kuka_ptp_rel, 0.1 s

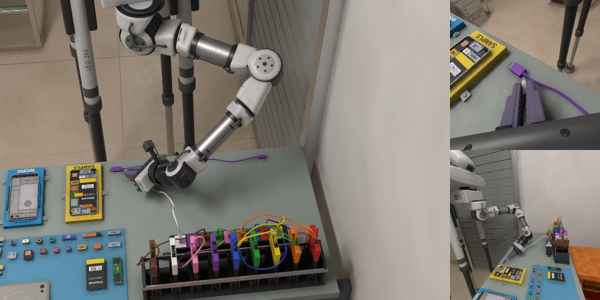R joints -56 91 123 121 -136 -61 -75, 463 -113 15, -64 -51 -57, -62 79 0, 6. Torso joints 654. Base. Camera 1721 -283 1624, -60 22 -77, 31 95 3

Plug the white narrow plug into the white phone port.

PTP_REL {A1 -0.23, A2 1.92, A3 -1.44, A4 1.10, A5 -1.22, A6 -0.31, A7 -0.34}
GRIP(0.0)
